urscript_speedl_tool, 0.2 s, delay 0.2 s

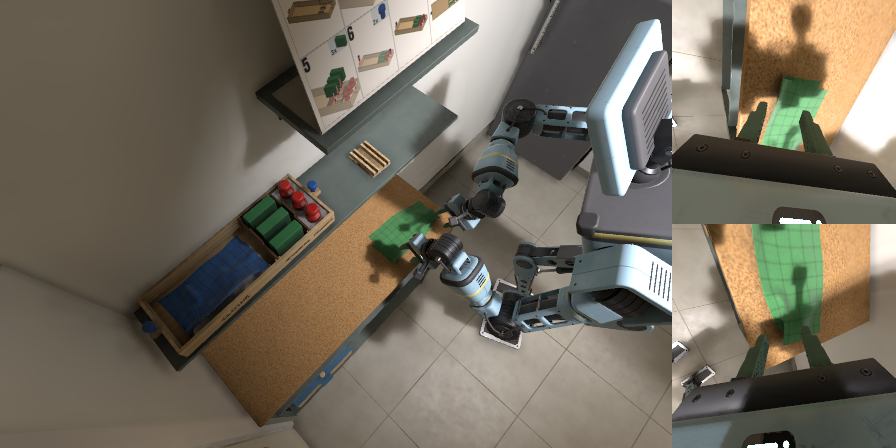R 319 1181 595, -45 87 21, -62 -47 63, 46. L 193 1182 470, -37 88 30, -63 -47 62, 46. Base. Camera 1978, -4 90 44, 100 4 0

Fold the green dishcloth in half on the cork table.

speedl(in_tool([0.012, 0.030, 0.082, 0.65, 0.08, 0.11]), a=5) # right
rq_move(176) # right
speedl(in_tool([0.002, 0.040, 0.085, 0.65, -0.04, 0.04]), a=5) # left
rq_move(176) # left
set_base([0.000, 0.000, 0.00])
